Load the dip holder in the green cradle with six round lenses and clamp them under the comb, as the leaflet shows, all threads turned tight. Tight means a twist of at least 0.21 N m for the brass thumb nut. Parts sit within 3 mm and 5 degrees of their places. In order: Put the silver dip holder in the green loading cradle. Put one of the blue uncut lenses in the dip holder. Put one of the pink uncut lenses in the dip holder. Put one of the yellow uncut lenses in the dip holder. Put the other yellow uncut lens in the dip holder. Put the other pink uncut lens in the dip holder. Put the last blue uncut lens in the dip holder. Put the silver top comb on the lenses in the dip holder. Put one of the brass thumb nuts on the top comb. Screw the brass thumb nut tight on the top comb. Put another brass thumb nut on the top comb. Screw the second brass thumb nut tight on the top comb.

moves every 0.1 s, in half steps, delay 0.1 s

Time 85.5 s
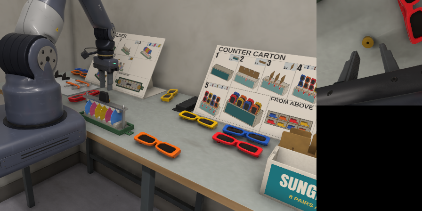C521 R448583503500600500427500568040e432455457

hold
hold
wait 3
R502500498
R502500496
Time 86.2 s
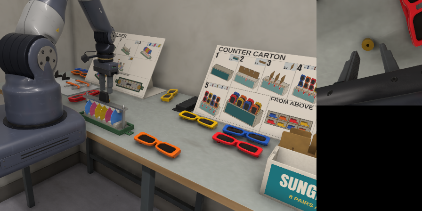C521 R448584502500600500427500569040e432455458

hold
hold
hold
R502512498
R504528497498498502500
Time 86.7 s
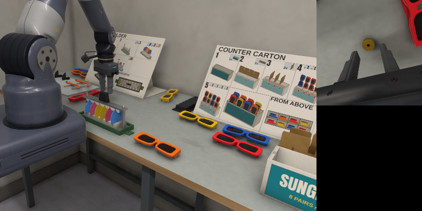C521 R448585502500600500427500569040e433456459

R504540497
R502546496500500500500
R500538498
R500524498
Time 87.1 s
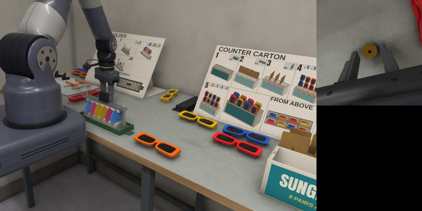C521 R449594502500600499427500568040e436460465

R500510498
hold
hold
R500498498500500500460
hold
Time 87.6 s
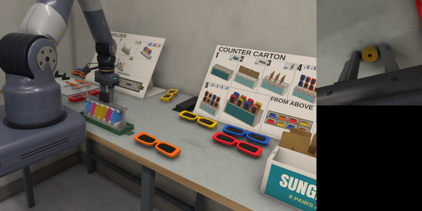C521 R449595502500600500427500568040e436461466

hold
hold
hold
hold
